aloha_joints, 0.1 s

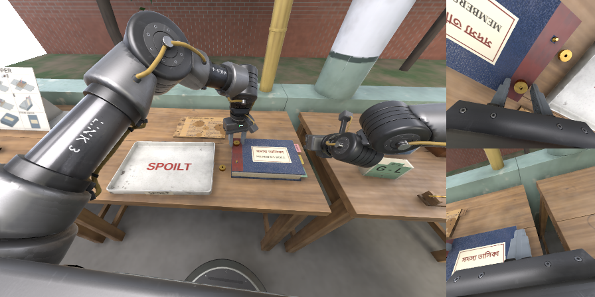R joints 114 45 -119 132 -59 -49 -14, 578 -276 123, 82 4 -58, 5 -100 0, 0. L joints 115 -13 -136 67 -48 41 -162, 600 -4 61, 0 0 -100, -38 93 0, 42. Torso joints 624. Base. Head 6 46. Camera 131 8 501, 69 7 -72, 10 -99 0
[2.009, -0.227, -2.382, 1.168, -0.837, 0.722, -2.829, 0.38, 1.998, 0.793, -2.080, 2.307, -1.026, -0.850, -0.251, 0.00, 0.624, 0.000, 0.000, 0.000, 0.100, 0.799]

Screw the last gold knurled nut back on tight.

[2.017, -0.224, -2.379, 1.173, -0.840, 0.726, -2.826, 0.38, 1.998, 0.793, -2.080, 2.307, -1.026, -0.851, -0.251, 0.00, 0.624, 0.000, 0.000, 0.000, 0.100, 0.799]
